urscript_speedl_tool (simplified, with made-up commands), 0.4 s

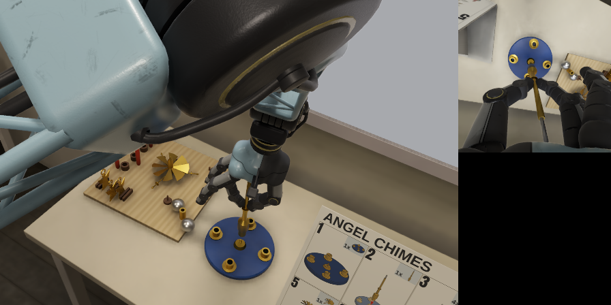R 99 666 537, -7 100 2, -96 -7 27, 1, tips 0 -13 175, 30 95 176, 0 11 177, -30 95 176. Camera 852, 6 70 72, 100 -9 0

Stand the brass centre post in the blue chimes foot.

speedl(in_tool([-0.001, -0.011, 0.044, -0.05, 0.02, 0.00]), a=5)
rq_move(255)
set_thumb([0.000, 0.000, 0.000])
set_index([0.000, 0.000, 0.000])
set_middle([0.000, 0.000, 0.000])
set_ring([0.000, 0.000, 0.000])
